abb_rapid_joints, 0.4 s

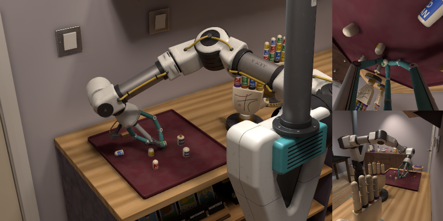R joints 105 -2 -121 73 105 -103 84, 602 -81 21, -18 -62 -77, 96 -28 0, 12, tips 0 -22 202, 6 5 200, -6 4 199. Torso joints 264. Base. Camera -454 647 873, 71 -51 -49, -59 -81 -1
MoveAbsJ [105.2,-1.7,-121.5,72.9,104.9,-102.9,84.3], vmax, fine, tool0;
g_MoveTo 11.6;
Set_thumb [0.0,-21.7,202.0];
Set_index [5.6,4.5,199.5];
Set_middle [-6.3,4.4,199.4];
Set_torso [264.1];
Set_base [0.0,0.0,0.0];

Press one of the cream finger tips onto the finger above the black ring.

MoveAbsJ [108.5,0.5,-117.2,72.4,109.6,-104.8,75.7], vmax, fine, tool0;
g_MoveTo 0.0;
Set_thumb [0.0,-14.9,200.4];
Set_index [3.0,-3.8,196.8];
Set_middle [-4.0,-1.4,197.8];
Set_torso [263.1];
Set_base [0.0,-0.1,0.0];
